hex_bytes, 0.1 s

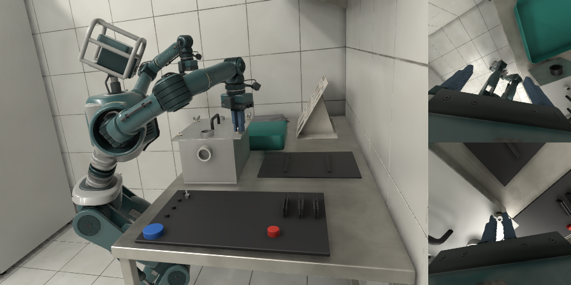R 59 272 1106, 0 100 0, 66 -1 -75, 14. L -135 162 1633, 0 100 0, 60 0 -80, 110. Base. Camera 464, -3 27 96, 99 10 0

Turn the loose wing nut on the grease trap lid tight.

8008008007FF801818BC4800800800800800800000800800800
